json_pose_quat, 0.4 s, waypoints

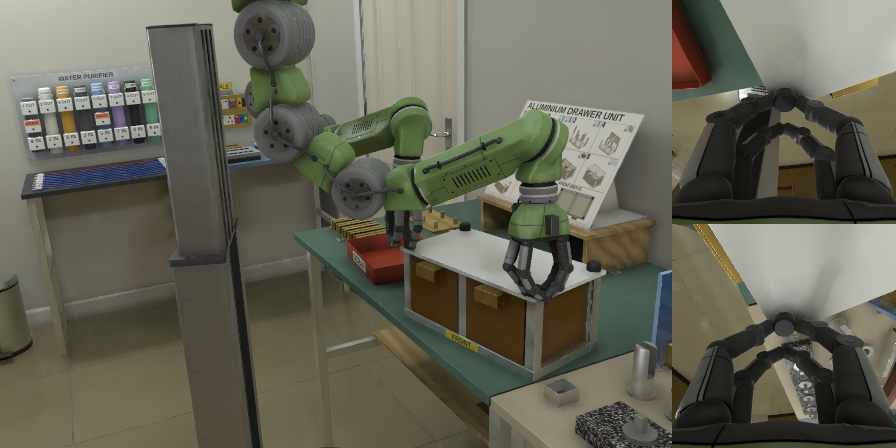R 494 -398 177, 2 -11 -99, 99 13 0, 19, tips 18 -17 146, 18 18 146, -18 4 146, -18 -6 145. L 304 -104 177, -10 -1 -99, 13 -99 0, 20, tips 19 18 146, 18 -18 146, -18 -5 145, -18 5 146. Base. Camera 131 -1343 621, 3 95 -30, 100 -5 -6
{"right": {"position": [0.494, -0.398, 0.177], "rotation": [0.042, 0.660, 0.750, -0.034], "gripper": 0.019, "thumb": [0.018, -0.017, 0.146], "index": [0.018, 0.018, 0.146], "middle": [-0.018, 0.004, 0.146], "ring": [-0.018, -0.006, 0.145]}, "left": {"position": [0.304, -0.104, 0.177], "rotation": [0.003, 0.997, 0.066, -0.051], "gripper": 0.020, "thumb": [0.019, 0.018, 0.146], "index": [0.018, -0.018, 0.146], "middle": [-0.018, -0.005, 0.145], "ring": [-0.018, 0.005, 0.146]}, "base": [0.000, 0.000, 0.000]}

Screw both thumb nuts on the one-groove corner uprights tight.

{"right": {"position": [0.492, -0.398, 0.178], "rotation": [0.038, 0.697, 0.715, -0.037], "gripper": 0.005, "thumb": [0.018, -0.001, 0.139], "index": [0.018, -0.002, 0.137], "middle": [-0.018, -0.017, 0.133], "ring": [-0.018, 0.014, 0.134]}, "left": {"position": [0.304, -0.102, 0.177], "rotation": [0.001, 0.998, 0.011, -0.054], "gripper": 0.005, "thumb": [0.018, 0.003, 0.140], "index": [0.018, 0.005, 0.137], "middle": [-0.018, 0.014, 0.135], "ring": [-0.018, -0.014, 0.135]}}
